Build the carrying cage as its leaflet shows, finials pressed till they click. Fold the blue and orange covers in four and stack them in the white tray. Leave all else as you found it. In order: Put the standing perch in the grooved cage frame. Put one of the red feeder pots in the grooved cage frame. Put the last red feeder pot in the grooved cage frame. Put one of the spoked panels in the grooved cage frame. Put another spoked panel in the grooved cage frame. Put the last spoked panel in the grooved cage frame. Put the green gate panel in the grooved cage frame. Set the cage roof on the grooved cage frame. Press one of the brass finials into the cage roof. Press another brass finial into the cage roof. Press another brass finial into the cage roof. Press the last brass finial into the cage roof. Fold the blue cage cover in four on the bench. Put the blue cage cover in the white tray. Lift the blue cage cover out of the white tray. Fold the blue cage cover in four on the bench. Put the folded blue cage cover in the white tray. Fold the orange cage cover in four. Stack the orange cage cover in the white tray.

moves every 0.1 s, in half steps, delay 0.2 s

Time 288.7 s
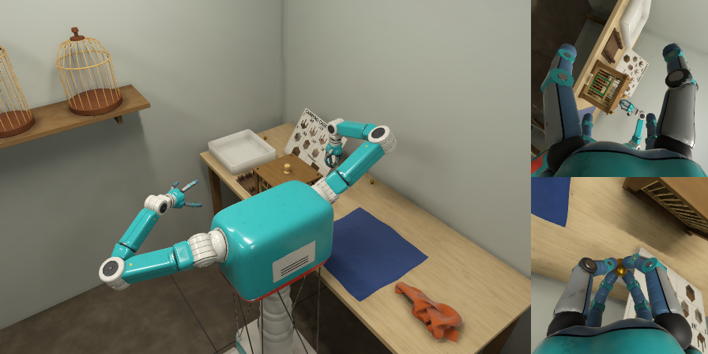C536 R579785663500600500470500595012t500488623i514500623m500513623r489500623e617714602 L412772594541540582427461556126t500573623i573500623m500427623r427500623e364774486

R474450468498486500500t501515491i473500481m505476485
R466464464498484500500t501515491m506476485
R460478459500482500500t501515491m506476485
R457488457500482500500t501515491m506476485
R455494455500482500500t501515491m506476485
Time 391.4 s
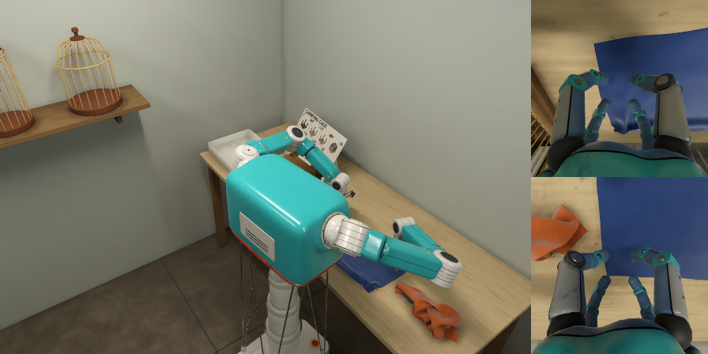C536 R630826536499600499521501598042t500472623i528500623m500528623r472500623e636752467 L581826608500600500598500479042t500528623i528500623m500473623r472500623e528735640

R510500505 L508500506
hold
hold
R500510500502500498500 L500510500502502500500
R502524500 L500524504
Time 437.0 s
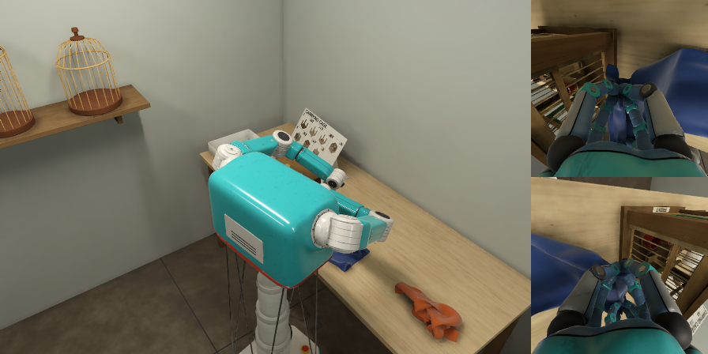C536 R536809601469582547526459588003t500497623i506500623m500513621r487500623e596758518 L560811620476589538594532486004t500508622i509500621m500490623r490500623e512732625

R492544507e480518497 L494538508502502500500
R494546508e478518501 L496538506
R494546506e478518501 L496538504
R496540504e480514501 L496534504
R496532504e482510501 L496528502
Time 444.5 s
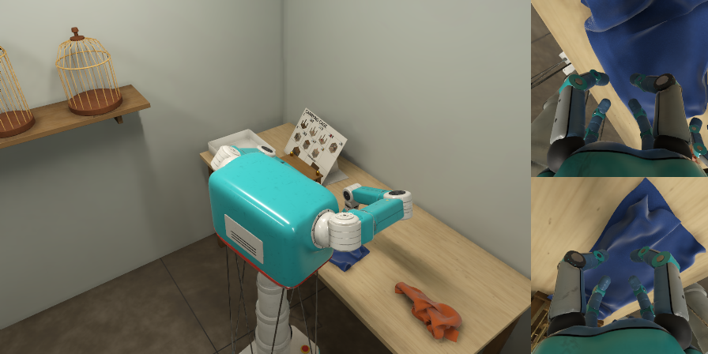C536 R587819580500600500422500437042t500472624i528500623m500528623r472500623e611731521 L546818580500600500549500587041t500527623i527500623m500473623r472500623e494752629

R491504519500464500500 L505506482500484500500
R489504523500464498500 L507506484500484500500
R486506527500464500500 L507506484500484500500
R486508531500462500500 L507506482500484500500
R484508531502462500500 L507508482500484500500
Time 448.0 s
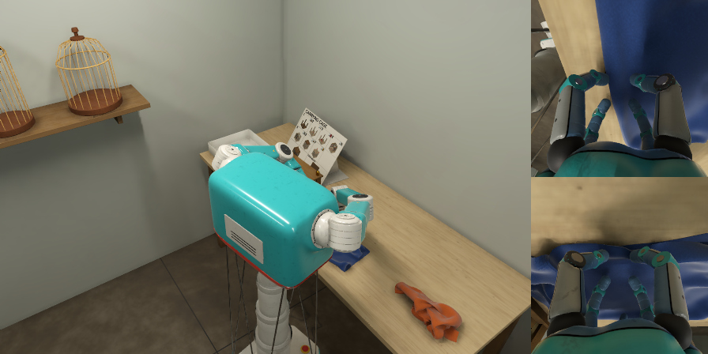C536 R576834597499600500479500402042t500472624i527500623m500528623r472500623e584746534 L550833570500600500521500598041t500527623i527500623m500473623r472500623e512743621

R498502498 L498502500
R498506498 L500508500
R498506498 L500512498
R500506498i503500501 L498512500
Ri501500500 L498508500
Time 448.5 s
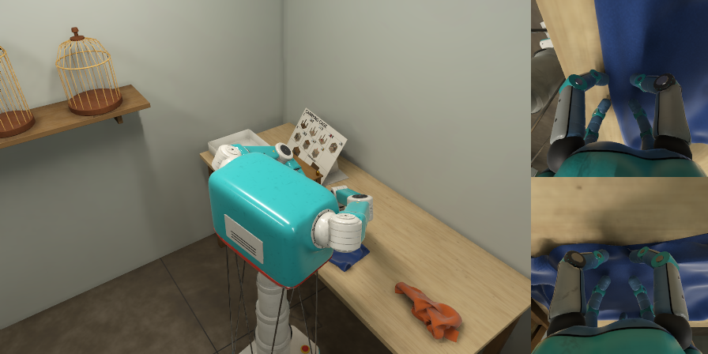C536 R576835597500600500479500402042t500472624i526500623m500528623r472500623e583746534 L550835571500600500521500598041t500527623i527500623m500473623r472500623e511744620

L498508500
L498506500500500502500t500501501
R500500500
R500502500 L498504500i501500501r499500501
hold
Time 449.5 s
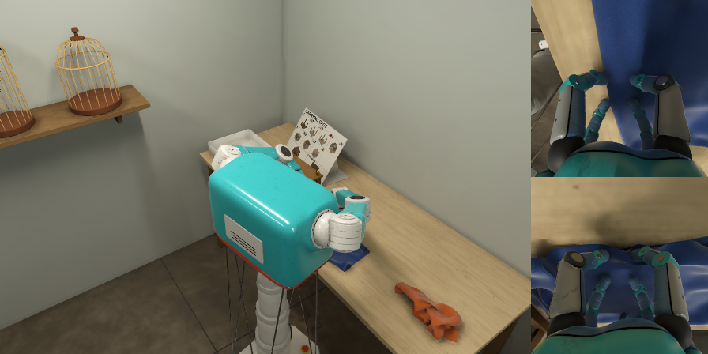C536 R576836597499600500479500402042t500472623i528500623m500528623r472500623e581747534 L550836570500600500521500598041t500527623i527500623m500473623r473500623e512744620

hold
Rt500505500i496500500m500496500r505500500 Lt500497501i496500501m500503501r503500501
R498500498t500506500i495500500m500495500 L498504500t500495500i495500500m500504500r505500500
R498502498t500506500r506500500 L500504502t500494500i494500500m500505500r506500500
R496502496t500506500i495500500m500495500r506500500 Lt500494500i493500500m500505500r506500500
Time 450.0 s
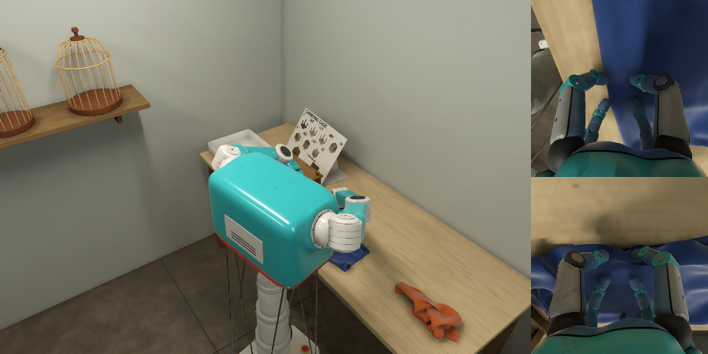C536 R576836597500600500479500402038t500474624i526500623m500526623r474500623e582747534 L551836571500600500521500598039t500526624i526500624m500474623r474500624e511744620

Rt500506500i495500500m500495500r506500500 L500504502t500494500m500505500r505500500
R496502496t500506500i495500500m500495500r506500500 L500504502t500494500i494500500m500505500r506500500
R496502496t500506500i495500500m500495500r506500500 L500504504t500494499i493500499m500506499r506500499
R496502494t500506500i495500500m500495500r506500500 L500504504t500493499i493500499m500506499r506500499
R496502494t500506500i495500500m500495500r506500500 L500504502t500494500i493500500m500506500r506500500
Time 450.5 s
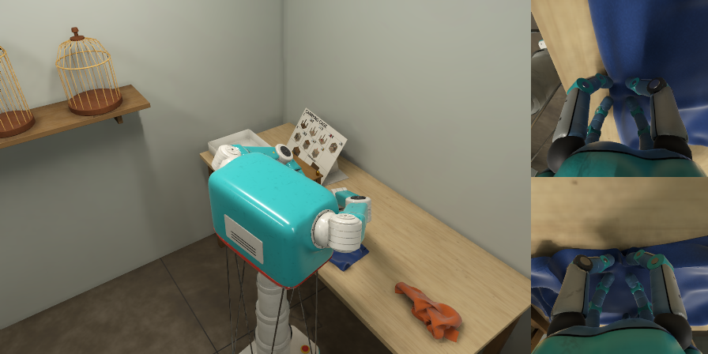C536 R576836597500600500479500402023t500483624i520500623m500519623r482500624e582747534 L551836571500600500521500598026t500519624i519500624m500479624r480500624e512744620

R496502494t500501499i494500499m500495499r507500499 L502504502t500495500i498500499
R496502494i493500499m500495500r507500499 L502504504t500495500m500505500r505500500
R496502494i493500499m500495500r508500499 L502504504t500494499m500506499r506500499
R494502496i494500500m500495500r507500499 L502504504t500494500m500506500r506500500
Ri494500500m500495500r507500499 L502504504t500499499m500505500r502500499
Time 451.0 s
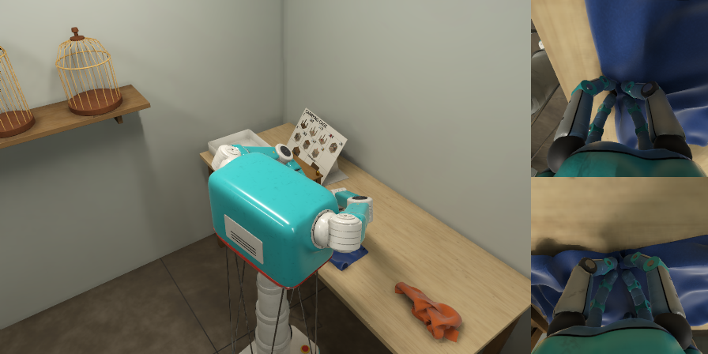C536 R575836596500600500479500402013t500486623i515500624m500513623r489500624e584747533 L552835572500600500521500598012t500511624i516500623m500486623r486500624e512744620

R496502496i494500500m500494500r508500501 L502504504m500505500r501500499
Ri493500499m500494499r508500501 Lm500506499
Ri499500499m500492501r508500500 Lm500506499
Rm500491501r503500498 Lm500507500
Rm500489499 Lm500506501
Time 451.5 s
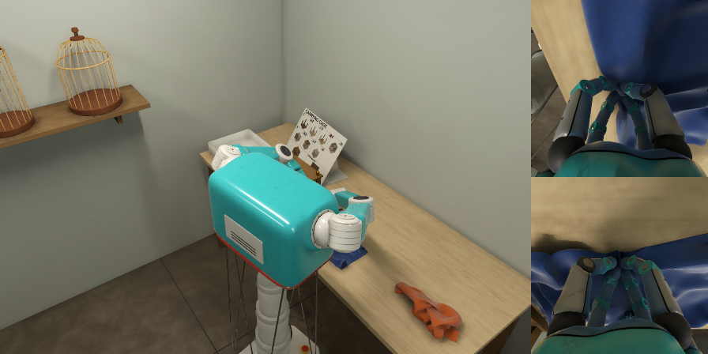C536 R574836596500600500479500402010t500485623i511500625m500508625r496500627e585747533 L552836572500600500521500598006t500511623i516500623m500492624r486500623e512744620

R500506498t500508496i484500492m500484488r516500491 Lt500491495i488500494m500513491r513500493
Rt500516491i474500484m500473477r530500481 Lt500482489i477500486m500524481r525500484
Rt500521486i468500475m500466465r539500470 Lt500476484i471500480m500530472r532500477
Rt500520487i473500478m500466468 Li475500482m500529474r530500478
Ri476500480m500466470 Lt500478485i477500483m500528475
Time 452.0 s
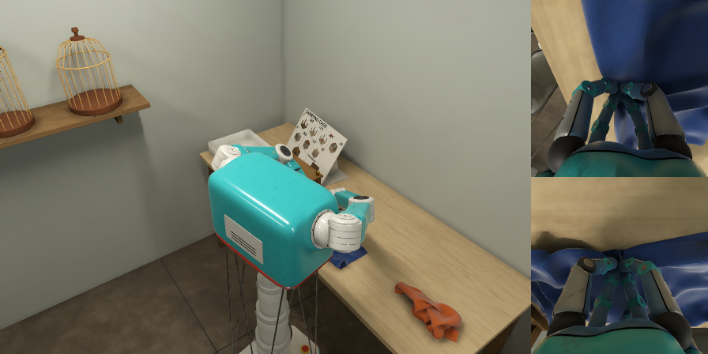C536 R574836595499600500479500402005t500488622i503500620m500506626r496500627e585747533 L552836572500600500521501598001t500510623i510500620m500496623r488500622e512744620

Li478500484r528500479
hold
R500498498e494508494 L500496502e488510501
R500482498e493504490 L500482502e478510503
R500464498e493490488 L498466502e472500502
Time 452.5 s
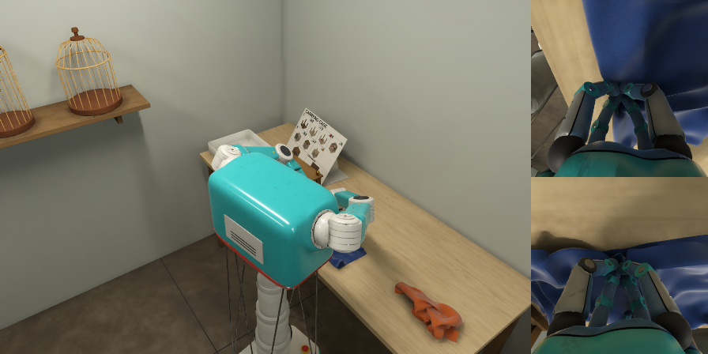C536 R574836595499600500479500402005t500488622i503500620m500507625r496500627e585747532 L552835572500600500521500598001t500510623i508500619m500496623r489500622e511744620

R500448498500500498500e497478488 L498450500e474488502
R498442498e501474488 L498444498e478482503
R500448498e501472492 L498448500e482480501
R500456498e496470494 L498454500e484480499
R498456500e492470496 L498456498e484480495
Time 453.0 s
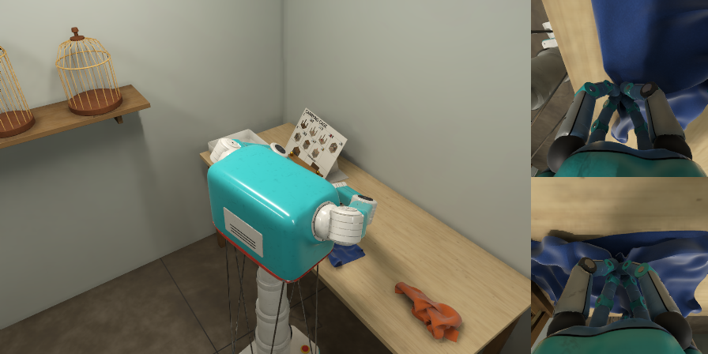C536 R574825595500600500479500402005t500488622i502500620m500507625r496500627e585742529 L552824573500600500521500598001t500510623i507500619m500496623r489500622e505741621

R498454500e490472495 L498456498e484482495
R498462498e486474495 L498464500e483486491
R498478498e480480499 L498478500e483494489
Re486492501 Le489504491
hold
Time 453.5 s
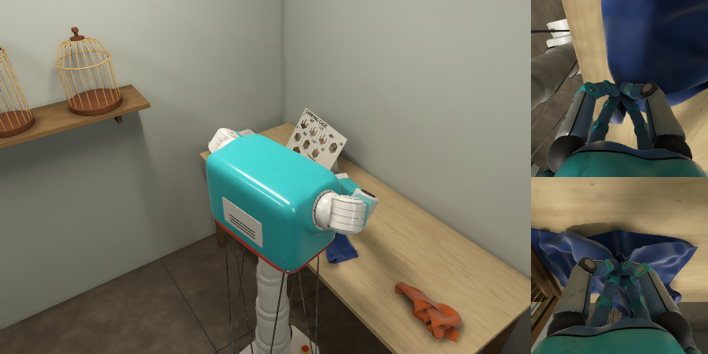C536 R574814595500600500478500402005t500488622i502500620m500507625r496500627e581734528 L552814573500600500521501598001t500510623i507500619m500496623r489500622e500737619

hold
hold
R500496498
hold
hold
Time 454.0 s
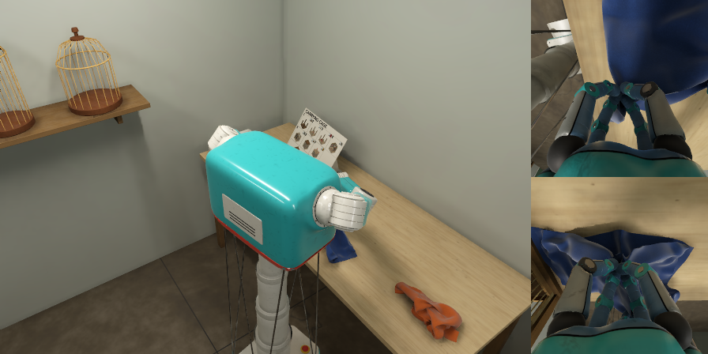C536 R574814595500600500479500402005t500488622i502500620m500507625r496500627e581735528 L552814573500600499521501598001t500510623i507500619m500496623r489500622e500738619

hold
R500498500
R498506500e494512500 L498506500e494518496
R498522500e492532497 L498522498e488542493
R498538498e492548497 L498540498e487560489
R498548498e488550499 L500550500e487564489
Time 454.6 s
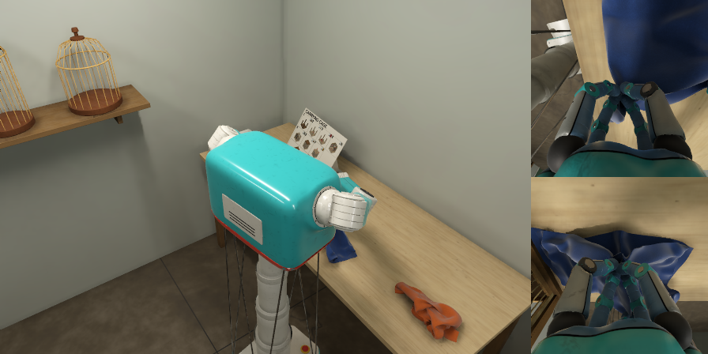C536 R574816595500600500479500402005t500488622i502500620m500507625r496500627e580738528 L552815573500600500521501598001t500510623i507500619m500496623r489500622e498742618

R498546500e488546501 L500546500e489560491
R498542500e492544501 L498540498e492554494
R500540498e496544500 L498540498e492552494
R500536498e498544498 L498538500e492552494
R498528500e502544496 L498528500e492548497
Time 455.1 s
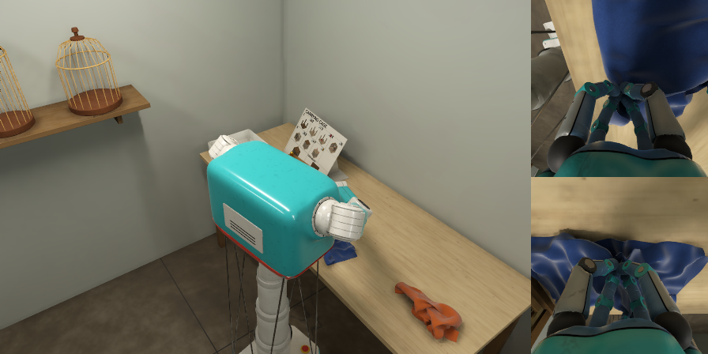C536 R574829595500600500479500402005t500488622i502500620m500507625r496500627e578750528 L552828572500600499521501598001t500510623i507500619m500496623r489500622e496757615

R498516500e506536494 L498514500e494538500
Re504518496 Le496520498
L500498500
hold
R498498498
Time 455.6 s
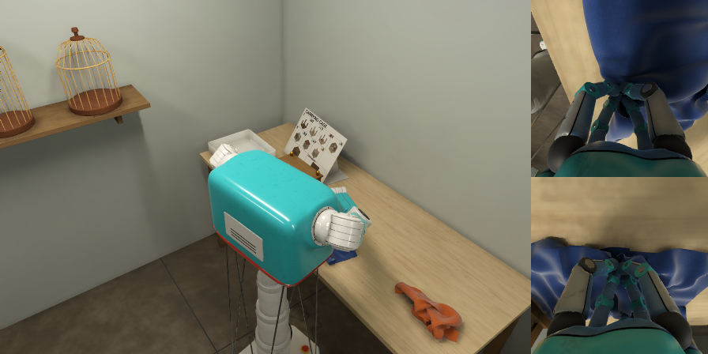C536 R574834595500600500478500402005t500488622i503500620m500507625r496500627e579757527 L552833573500600499521501598001t500510623i507500619m500496623r489500622e494765615

hold
L500498498e513484509
Le529462520
Le539446522
L500498498e543442519
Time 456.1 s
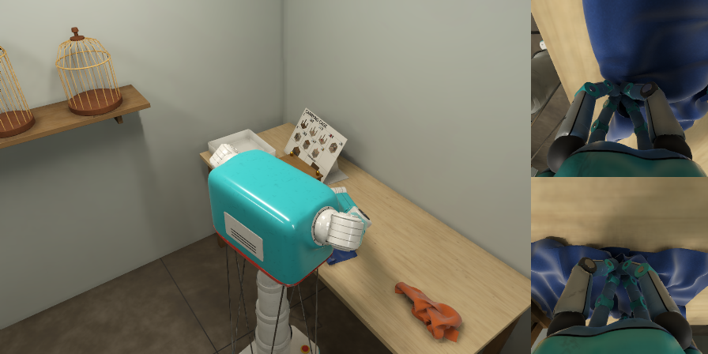C536 R574834595500600500479500402005t500488622i503500620m500507625r496500627e579757527 L552833572500600499521501598001t500510623i507500619m500496623r489500622e497761617

Le543440515
L500496496e544440509
Le544440503
Le538448498
hold
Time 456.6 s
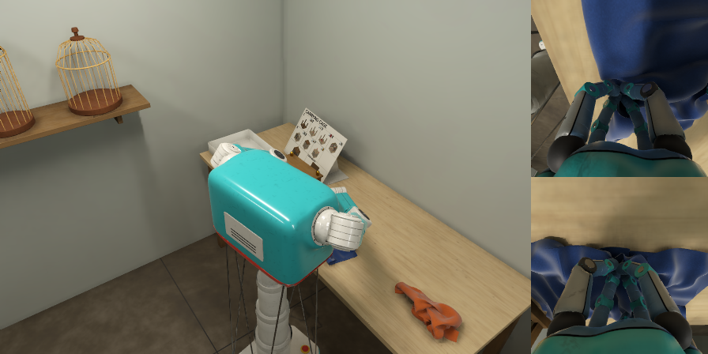C536 R574834595500600500478500402005t500488622i503500620m500507625r496500627e579757527 L552833572500600500521500598001t500510623i507500619m500496623r489500622e509745620

hold
hold
R490496493
R485496489
R489496489
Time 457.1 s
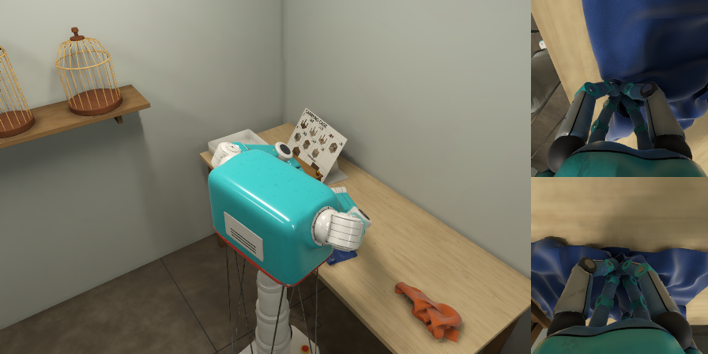C536 R574834595500600500478500402005t500488622i503500620m500507625r496500627e579758526 L552833573500600500521500598001t500510623i507500619m500496623r489500622e511742620

hold
L498498500
hold
hold
Rt500513491i483500486m500473478r530500478
Rt500496498i505500498m500498493r506500492
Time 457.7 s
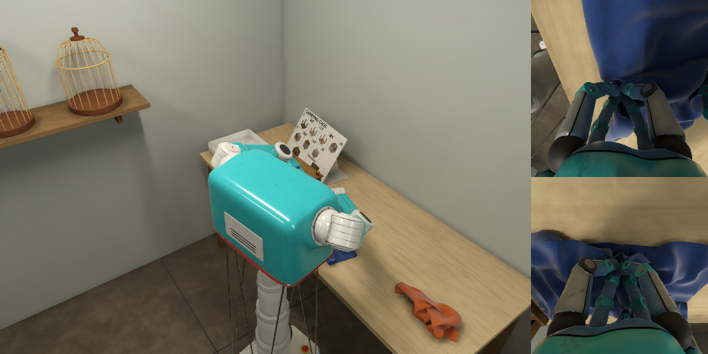C536 R572833594500600500478500402005t500488622i503500620m500507625r496500627e580759525 L552833573500600500521500598001t500510623i507500619m500496623r489500622e511742620

Rt500480501i527500502m500522498r479500497
Rt500475502i534500503m500527499r469500498
Rt500479502m500526501r471500499
Rr479500499
Rt500497500r489500499
Ri502500500
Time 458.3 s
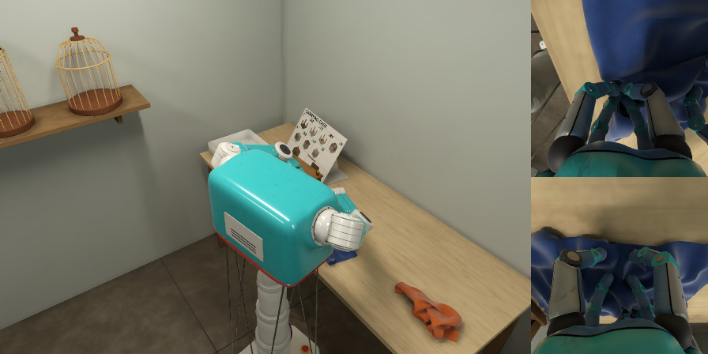C536 R572833594500600500478500402054t500464623i533500623m500532623r471500623e580759525 L552833573500600500521500598001t500510623i507500619m500496623r489500622e511742620

hold
hold
hold
R498500500
R498506500
R500508498
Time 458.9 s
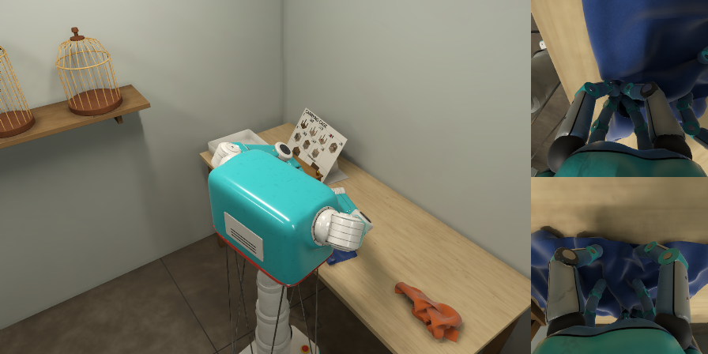C536 R572834594500600500478500402060t500463623i537500623m500536623r463500623e580759525 L552833573500600500521500598001t500510623i507500619m500496623r489500622e511742620

R500508498
R498506500
R498506500
R498506500
hold
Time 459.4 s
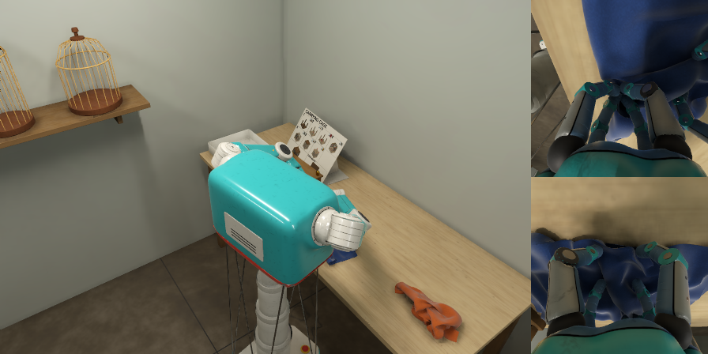C536 R572836594500600500479500402060t500463623i537500623m500536623r463500623e578759526 L552833573500600500521500598001t500510623i507500619m500496623r489500622e511742620

R500502498
Rt500501500
Ri500500501
R500504498
Rr501500501
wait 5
Rt500505500i495500500m500495500r506500500
Re504496502
Ri495500500m500495500
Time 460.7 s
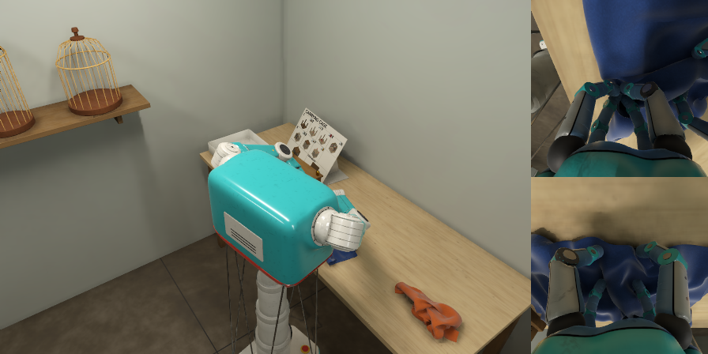C536 R572836594500600500479500402058t500465623i537500623m500536623r464500623e578759526 L552833573500600500521500598001t500510623i507500619m500496623r489500622e511742620

R500504496t500505500i495500500m500495500r505500500
Ri495500500m500495500r505500500
Rt500505500i495500500m500495500r505500500
Rt500505500i495500500m500495500r505500500
Rt500505500i495500500m500495500r505500500
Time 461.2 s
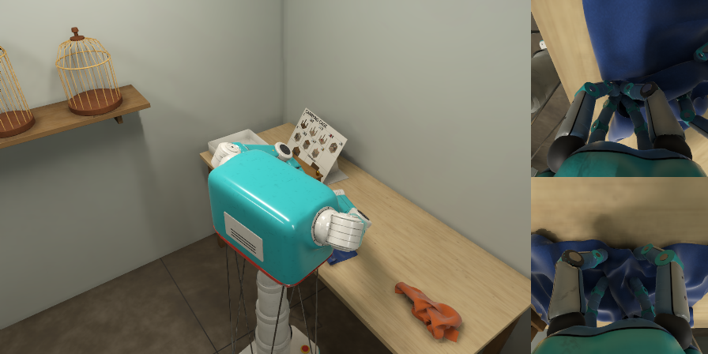C536 R572836594500600500479500402045t500472623i531500623m500530623r470500623e579758526 L552833573500600500521500598001t500510623i507500619m500496623r489500622e511742620

Rt500505500i495500500m500495500r505500500
Rt500505500i495500500m500495500r505500500
Rt500505500i495500500m500494500r506500500
R500506496t500505500i495500500m500494500r506500500
Rt500505500i495500500m500494500r506500500
R500504496t500506500i494500500m500494500r506500500
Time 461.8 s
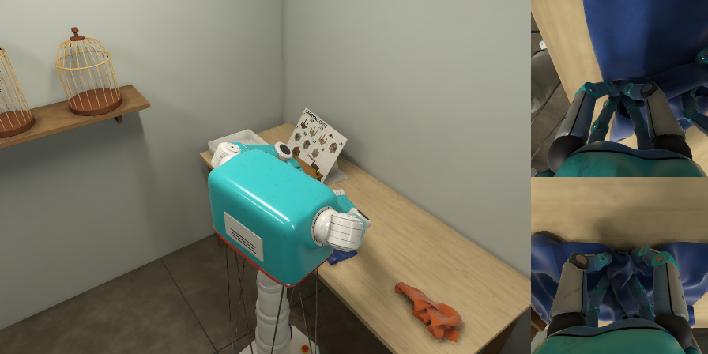C536 R572836594500600500479500402031t500479623i527500623m500523624r476500624e579758526 L552833573500600500521500598001t500510623i507500619m500496623r489500622e511742620

Rt500506499m500493499r507500499
Rt500506499i494500499m500493499r507500499
Rt500507499i493500499m500493499r508500499
Rm500493499r502500499
Rt500506500i494500500m500493499
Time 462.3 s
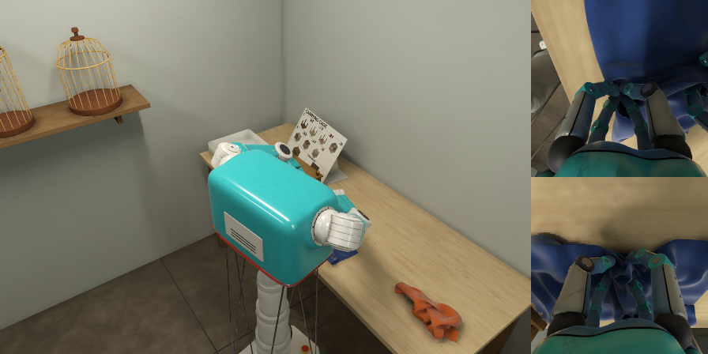C536 R572836594500600500479500402020t500484624i523500624m500517624r480500624e579758526 L552833573500600500521500598001t500510623i507500619m500496623r489500622e511742620

Rt500501499i494500499m500492499
Ri498500499m500492499
Rm500491499
R500504496t500509496i488500495m500488493r511500495
Rt500518491i476500488m500478485r522500488
Rt500523486i468500479m500470475r531500480
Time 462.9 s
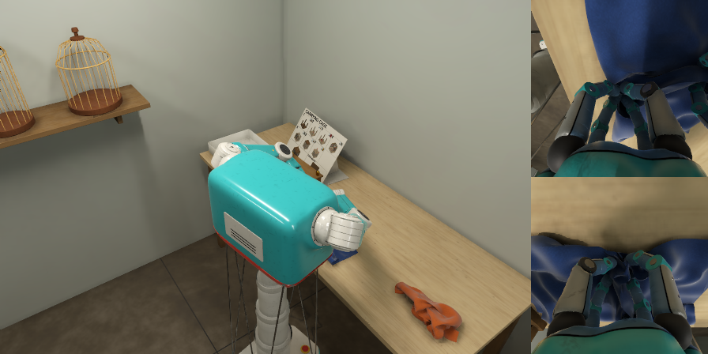C536 R572836594500600500479500402013t500486623i521500624m500512625r480500624e579758526 L552833573500600500521500598001t500510623i507500619m500496623r489500622e511742620

Rt500521486i470500480m500471477
hold
Rm500473479r524500484
hold
R500506498
hold
R500504496
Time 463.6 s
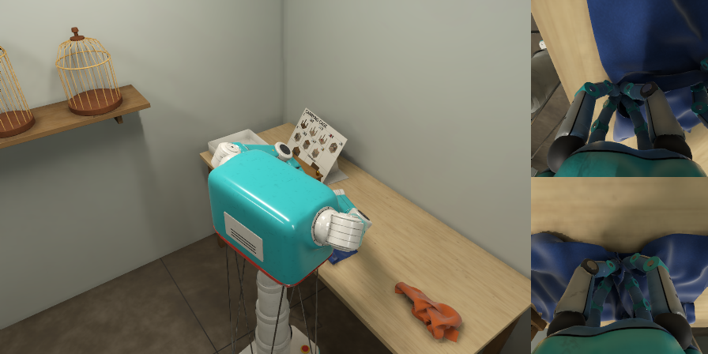C536 R572836594500600500479500402004t500491622i514500621m500508622r487500620e579758526 L552833573500600500521500598001t500510623i507500619m500496623r489500622e511742620

hold
hold
hold
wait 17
R500490498 L500484500
R500476498 L500472500
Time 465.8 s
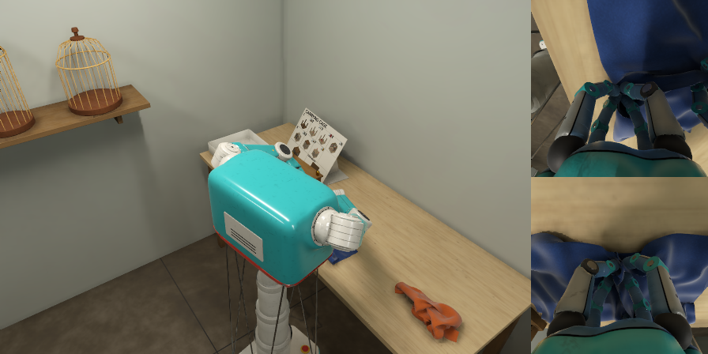C536 R572836594500600500479500402004t500491622i514500621m500508622r487500620e579758526 L552833573500600500521500598001t500510623i507500619m500496623r489500622e511742620

R500466498i474500482 L500466498
R500462498 L498466498
R500462500 L498466500
R500462500 L498466500
R500462500 L500466498500502500500
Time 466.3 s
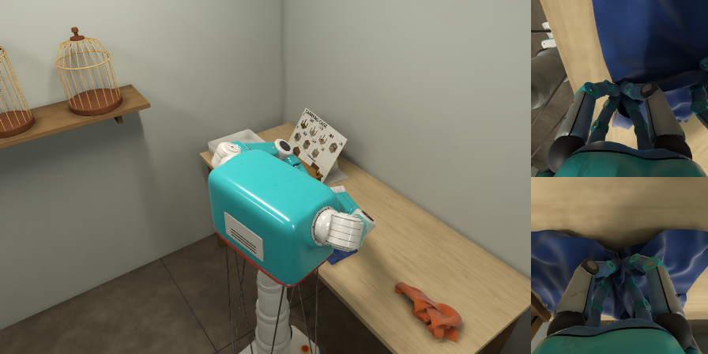C536 R572829594500600500479500402003t500492621i513500621m500508622r489500620e584758524 L552826573500600500521500598001t500510623i507500619m500496623r489500622e511737623

R498462498 L500466498
R498462498 L498466498e503474508
R498464500 L498466500
R500464500 L500466500
R500464500 L498470498
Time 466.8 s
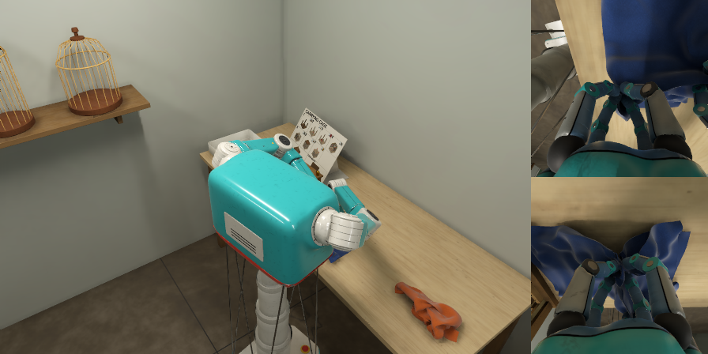C536 R572820594500600500478500402003t500492621i513500621m500508622r489500620e588756524 L552818573500600500522500598001t500510623i507500619m500496623r489500622e512731625

R500476498 L498480498
hold
hold
L498498500500500498500
hold
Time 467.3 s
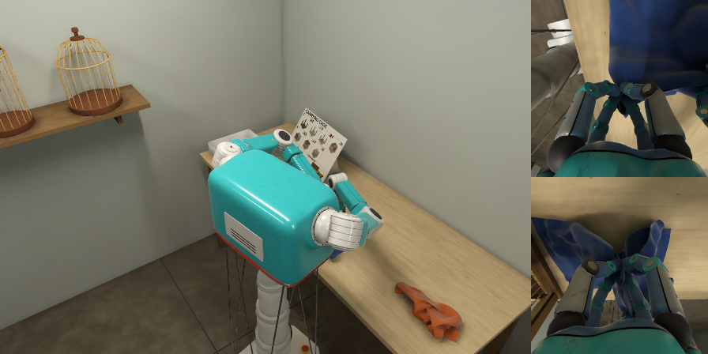C536 R573814594500600500478500402003t500492621i513500621m500508622r489500620e589754524 L552813573499600500522500598001t500510623i507500619m500496623r489500622e512729626

hold
hold
L500498498
R500486496 L502488498
R504466492500502500500 L504468494500504500500
R511452489500506500500 L508454493500506500500
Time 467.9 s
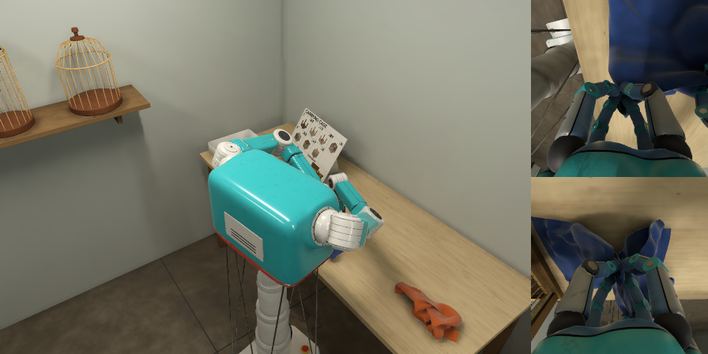C536 R573814594500600500478500402003t500492621i513500621m500508622r489500620e590754524 L552813573500600500522500598001t500510623i507500619m500496623r489500622e512729626

R513450485500506500500 L510452493500506500500
R513450487500506500500 L508452495500506500500
R513450487500506500500 L508450497500506500500
R513450487500506500500 L510452497500506500500
R513448487500506498500 L510452495500506502500
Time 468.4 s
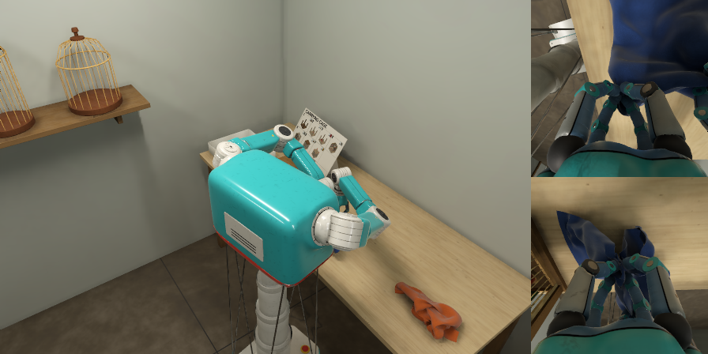C536 R576803591500600500474500403003t500492621i513500621m500508622r489500620e596752521 L555802571500600500527500596001t500510623i507500619m500496623r489500622e513721626

R513448489500506500500e526472498 L508452495500506502500
R513450489500508500500e532464496 L508450497500508500500
R515450489500510500500e532462496 L508450497500512498500
R515450487498512500500e530462496 L510450499500512500500
R515450487500512500500e530458496 L510450499500512500500
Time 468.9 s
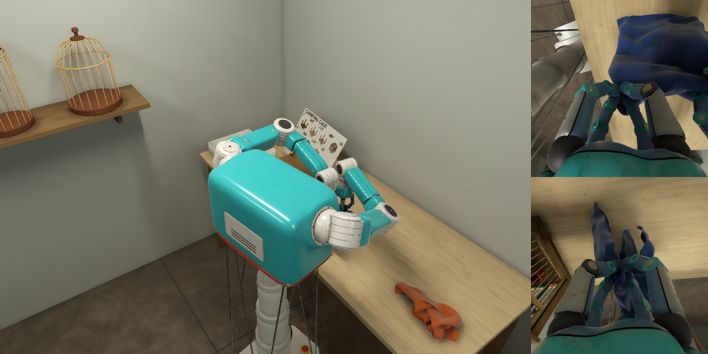C536 R580790588500600500468500405003t500492621i513500621m500508622r489500620e603745520 L558789571500600500533500594001t500510623i507500619m500496623r489500622e514714626

R515450489500512500500e530456494 L510452499500512500500
R515450489500512500500e528454494 L510450499500512500500
R515450489500512500500e526454494 L508450499500512500500
R513460491500510500500e518464495 L506460498500510500500
R506480494e508482499 L502480498
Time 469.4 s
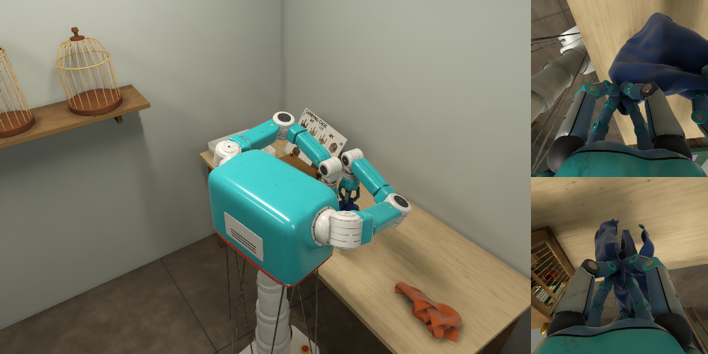C536 R585776585500600500456500410003t500492621i513500621m500508622r489500620e611733519 L561775571500600500544500590001t500510623i507500619m500496623r489500622e515706626

hold
hold
hold
hold
hold
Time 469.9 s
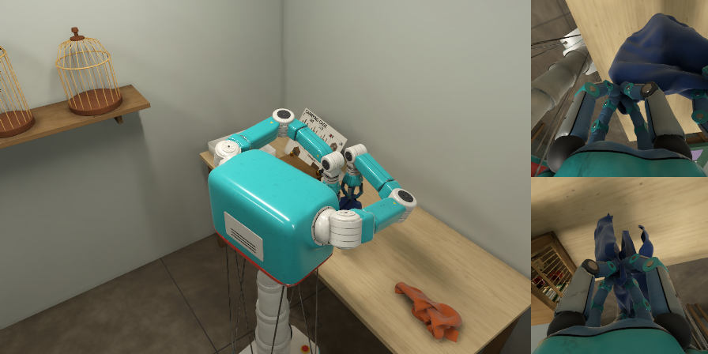C536 R586774585500600500454500411003t500492621i513500621m500508622r489500620e612730518 L561773571499600500546501589001t500510623i507500619m500496623r490500622e515705626

hold
hold
hold
hold
hold
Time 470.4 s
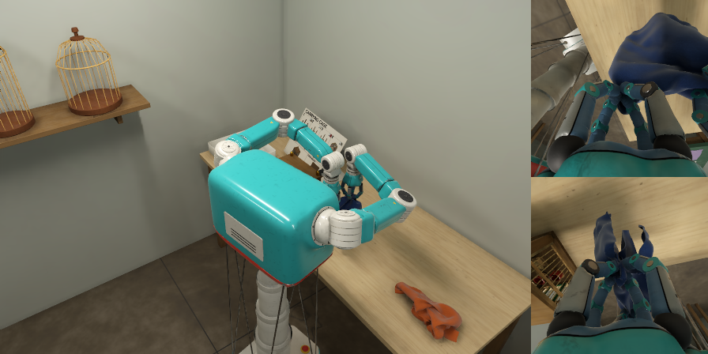C536 R586774585500600500454500411003t500492621i513500621m500508622r489500620e612730518 L561773571499600500546501589001t500510623i507500619m500496623r490500622e515705626

hold
hold
hold
hold
hold
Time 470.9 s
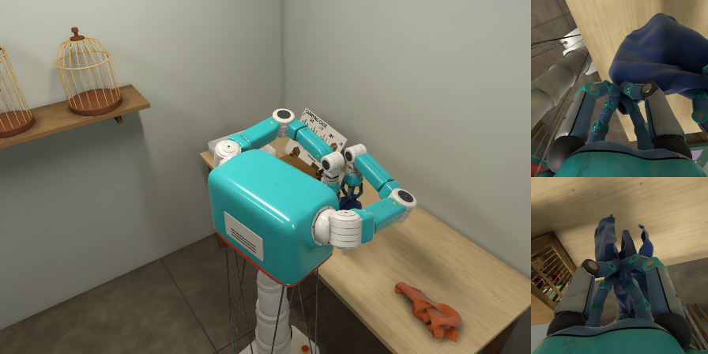C536 R586774585500600500454500411003t500492621i513500621m500508622r489500620e612730518 L561773571499600500546501589001t500510623i507500619m500496623r490500622e515705626

hold
hold
hold
hold
hold
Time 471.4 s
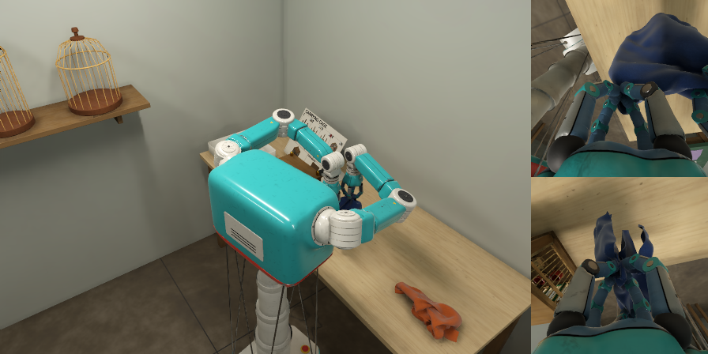C536 R586774585500600500454500411003t500492621i513500621m500508622r489500620e612730518 L561773571499600500546501589001t500510623i507500619m500496623r490500622e515705626

hold
hold
hold
hold
hold
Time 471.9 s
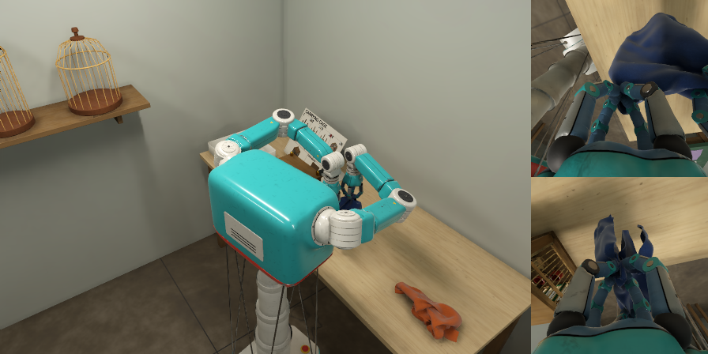C536 R586774585500600500454500411003t500492621i513500621m500508622r489500620e612730518 L561773571499600500546501589001t500510623i507500619m500496623r490500622e515705626

hold
hold
hold
hold
hold
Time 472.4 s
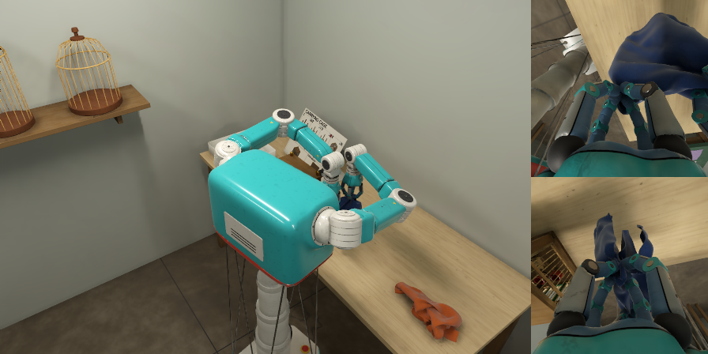C536 R586774585500600500454500411003t500492621i513500621m500508622r489500620e612730518 L561773571499600500546501589001t500510623i507500619m500496623r490500622e515705626

hold
R509476489500508500500e515478491 L504478496502508494500
R517458477500518500500e527460482 L508460495503516486500
R524448471502522500500e534448474 L510452493503520484500
R522450469500522500500e530452474 L508452493503522486500
R522450469500522500500e526452476 L510452493503520486500
